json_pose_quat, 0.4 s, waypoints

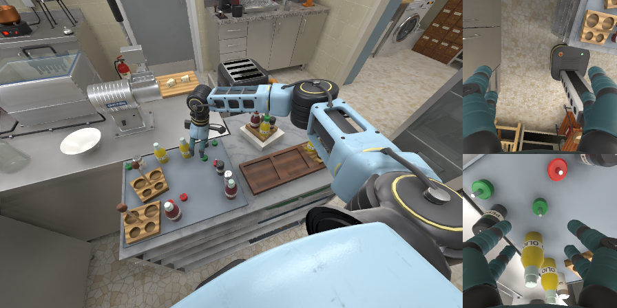R 566 -146 95, 9 14 -99, -82 58 1, 67, tips 19 -42 131, 19 41 131, -19 41 131, -19 -41 131. L 358 361 356, 0 0 -100, 0 -100 0, 112, tips 19 66 131, 19 -66 131, -19 -66 131, -19 66 131. Base. Head -30 52. Camera 119 -36 614, 53 -31 -79, -50 -87 0
{"right": {"position": [0.566, -0.146, 0.095], "rotation": [0.072, -0.458, 0.885, 0.042], "gripper": 0.067, "thumb": [0.019, -0.042, 0.131], "index": [0.019, 0.041, 0.131], "middle": [-0.019, 0.041, 0.131], "ring": [-0.019, -0.041, 0.131]}, "left": {"position": [0.358, 0.361, 0.356], "rotation": [0.000, 1.000, 0.000, -0.001], "gripper": 0.112, "thumb": [0.019, 0.066, 0.131], "index": [0.019, -0.066, 0.131], "middle": [-0.019, -0.066, 0.131], "ring": [-0.019, 0.066, 0.131]}, "base": [0.000, 0.000, 0.000], "head": [-0.522, 0.909]}

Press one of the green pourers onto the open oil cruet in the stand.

{"right": {"position": [0.568, -0.140, 0.072], "rotation": [0.077, -0.461, 0.883, 0.041], "gripper": 0.068, "middle": [-0.019, 0.042, 0.131], "ring": [-0.019, -0.042, 0.131]}, "left": {"position": [0.357, 0.360, 0.356]}, "head": [-0.521, 0.908]}
